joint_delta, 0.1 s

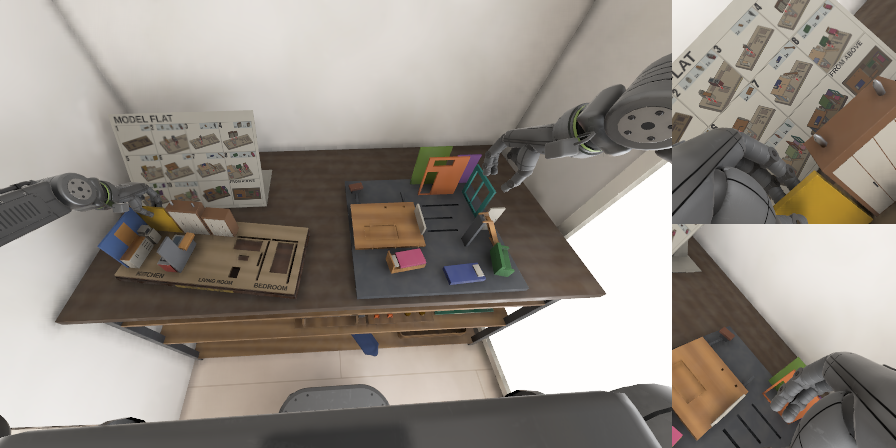R joints 136 84 -120 127 83 -69 35, 442 -309 348, 0 0 -100, 98 17 0, 29, tips 13 19 105, 20 60 105, 6 60 105, -8 34 56, -18 33 50. L joints 84 65 -109 67 109 -27 -17, 601 470 131, 7 -1 -100, -98 16 -7, 14, tips 12 -26 104, 22 -52 105, 4 -53 105, -8 -35 49, -19 -34 45. Torso joints 758. Base. Camera 128 -4 641, 61 -3 -79, -6 -100 0

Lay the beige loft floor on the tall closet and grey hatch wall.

Rt500501500i500499500m500500500r500500500l500500500 L500500500500500500500502t501501500i499498500m501499500r500501503l500500503 B500500500
